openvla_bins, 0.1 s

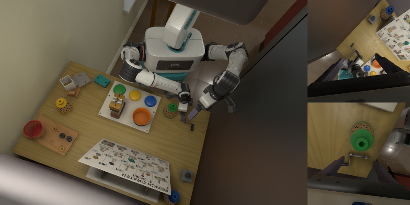R 198 57 1230, 18 47 87, 23 -88 42, 113. L 223 31 914, -13 40 91, -81 49 -33, 128. Base. Camera 1171, 13 -40 -91

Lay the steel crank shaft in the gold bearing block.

128 128 129 128 128 128 226 128 128 128 128 128 128 255 128 128 128
